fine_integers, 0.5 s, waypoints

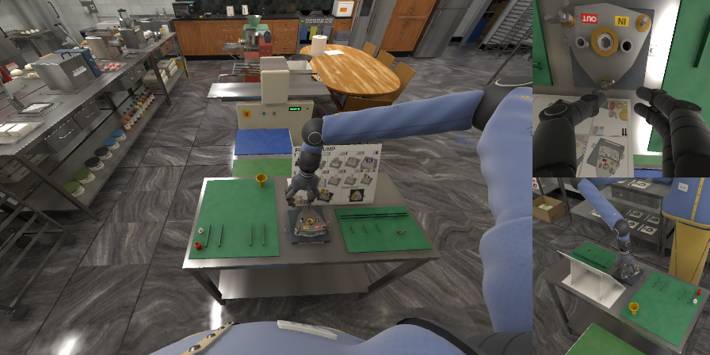R 643 -179 103, 0 0 -100, -1 100 0, 46, tips 0 -35 177, 15 34 178, -15 33 178. Base. Camera 137 -9 809, 68 -2 -73, -3 -100 0
64301,-17925,10274,155,-31392,16,4619,0,-3518,17652,1517,3377,17766,-1517,3325,17785,0,0,0

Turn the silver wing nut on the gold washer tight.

62085,-19381,10222,104,-31395,-81,4966,0,-3851,17710,1517,3362,17759,-1517,3292,17778,16,58,-3
